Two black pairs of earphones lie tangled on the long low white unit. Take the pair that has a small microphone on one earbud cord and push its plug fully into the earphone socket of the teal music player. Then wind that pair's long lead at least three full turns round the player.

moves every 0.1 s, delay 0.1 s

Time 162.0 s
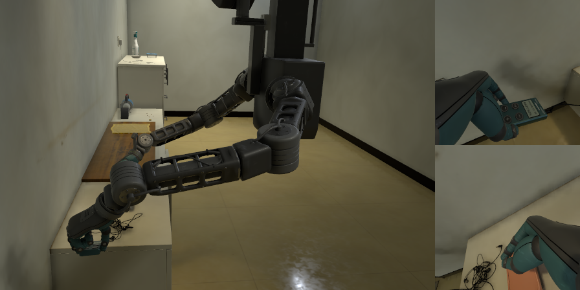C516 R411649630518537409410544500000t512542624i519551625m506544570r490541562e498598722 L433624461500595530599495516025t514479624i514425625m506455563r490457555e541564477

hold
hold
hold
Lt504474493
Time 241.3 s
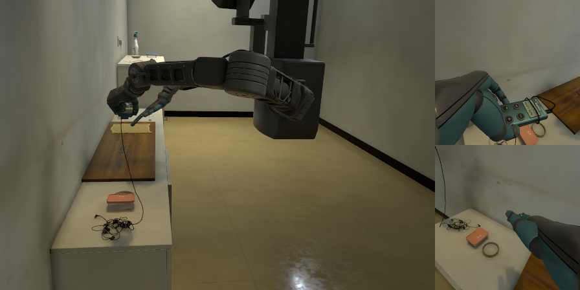C516 R438608695519590461410500457030t555604574i527644596m504654602r482645597e532548757 L429566578506578562600500490025t516481625i516426625m506455562r490457555e521524488

hold
hold
hold
hold
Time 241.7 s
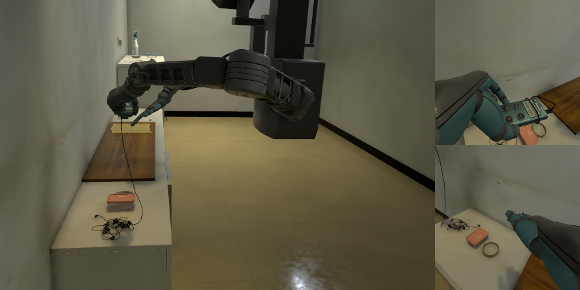C516 R438608695519590461410500457030t555604574i527644596m504654602r482645597e532548757 L429566578506578562600500490025t516481625i516426625m506455562r490457555e521524488

hold
Lt503472492
hold
L499500500501498501500
L496501501502494506500
L494502501503490510500
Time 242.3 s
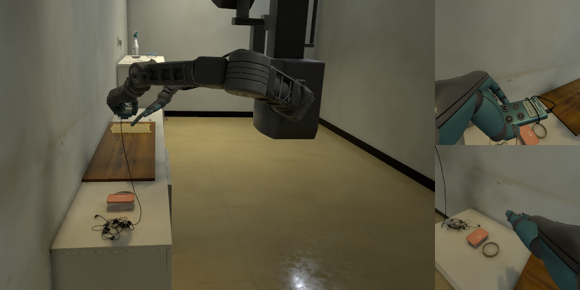C516 R438608695519590461410500457030t555604574i527644596m504654602r482645597e532548757 L429566578504578563600501492025t516480625i516426625m506455562r490457555e521524488

L495502502503489511500
L496502503502490511500
L496502503501491510500
L496502503501491510500
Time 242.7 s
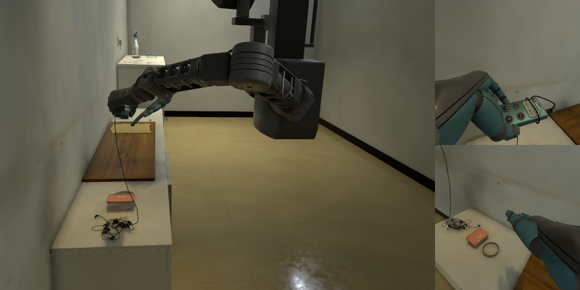C516 R438608695519590461410500457030t555604574i527644596m504654602r482645597e532548757 L426567579481575564598518508025t516480625i516426625m506455562r490457555e523520488

L495501502501491511500e495534491
L494501501501491511500e494534493
L494501501501491511500e494532495
L495502502499490513500e492533498
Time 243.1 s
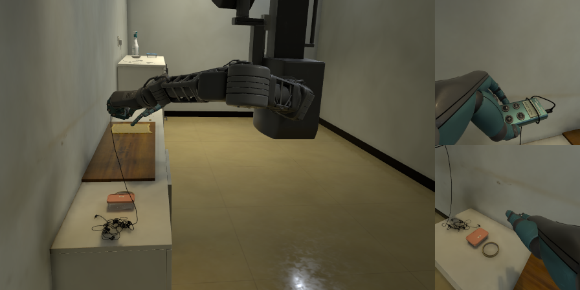C516 R438608695519590461410500457030t555604574i527644596m504654602r482645597e532548757 L423568580462570561592533520025t516480625i516426625m506455562r490457555e521533486

L496504501496484519500e486543504
L496504501494479524500e480545509
Re500499499 L499504501492476529500e474539518
L502504500487475533500e469531526
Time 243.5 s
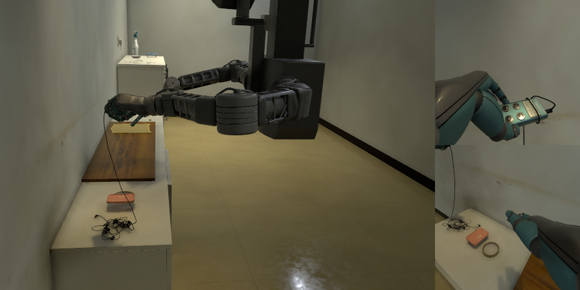C516 R438608695519590461410500457030t555604574i527644596m504654602r482645597e532548757 L420569579433560544574556537025t516480625i516426625m506455562r490457555e516546487

L508507500483474534500e465528535
L513507501480473534500e465527540
L516508502477473532500e469527542
L517508503474473530500e479535538
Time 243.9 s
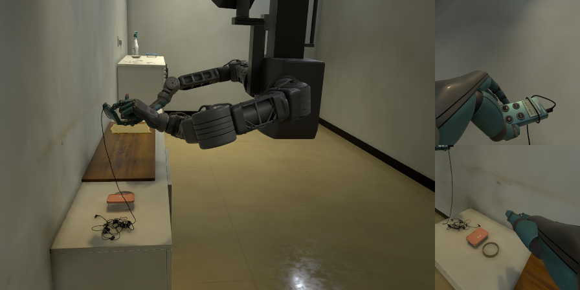C516 R438608695519590461410500457030t555604574i527644596m504654602r482645597e532547757 L424570578402520496517593533025t516480625i516426625m506455562r490457555e500561503

L513508504472473528500e489543533
L507509505470473526500e497545528
L502507506468472523500e502540524
L498507506467472520500e506535519
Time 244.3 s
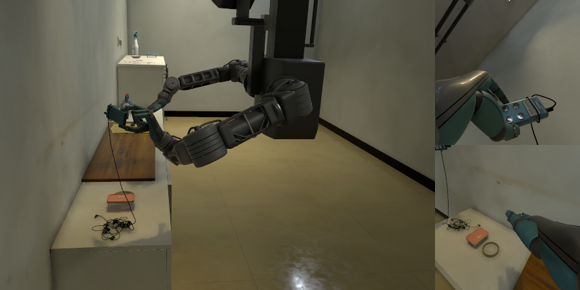C516 R438608695519590461410500457030t555604574i527644596m504654602r482645597e532548757 L428572578409480463480598497025t516480625i516426625m506455562r490457555e497575513

L497506506467471517500e509531513
L498506505467470513500e510525508
L499505505467469509500e507512502
L499504505467468506500
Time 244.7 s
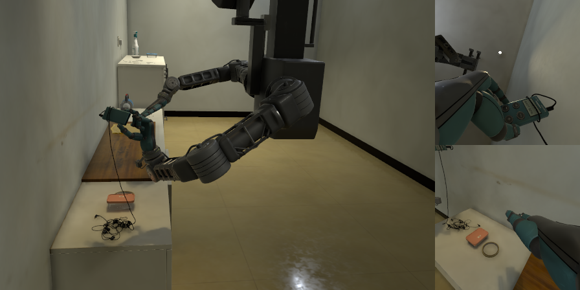C516 R438608695519590461410500457030t555604574i527644596m504654602r482645597e532548757 L428573580438441448474578442025t516480625i516426625m506455562r490457555e500588519

L498503504468466503500
L497503504469465499500
L497503504470464495500
L498503504471464492500e507493481
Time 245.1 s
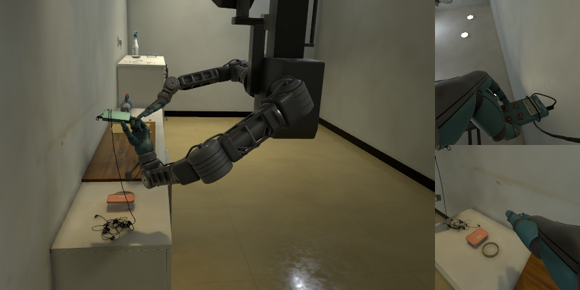C516 R438608695519590461410500457030t555604574i527644596m504654602r482645597e532547757 L428574582465416459518537409025t517480625i516426625m506455562r490457555e503587515

L499502503472465489500e509493479
L499502503472466486500
L499501503472467482500
L500501503472469478500e511494483
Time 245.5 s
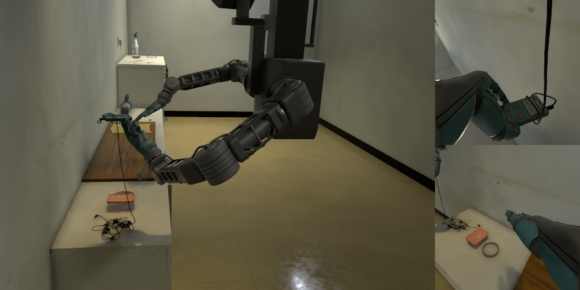C516 R438608695519590461410500457030t555604574i527644596m504654602r482645597e532548757 L427574584463410476565493424025t517480625i516426625m506455562r490457555e507585507

L499500503473472474500e504488487
L495500505473475471500
L493500506474478468500e490485501
L494501507475482465500e483480507
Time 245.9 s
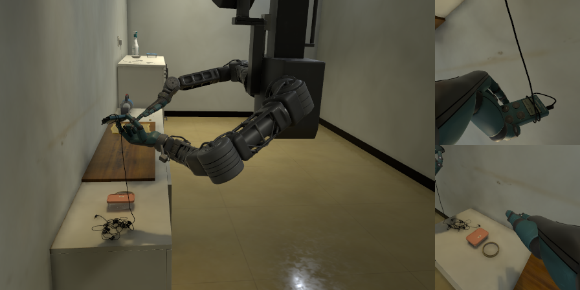C516 R438608695519590461410500457030t555604574i527644596m504654602r482645597e532547757 L425575586439422489574448457025t517480624i516426625m506455562r490457555e508582504

L497501503476484463500e479475511
L500501497477485462500
L506500489480484461500
L513500481483481460500
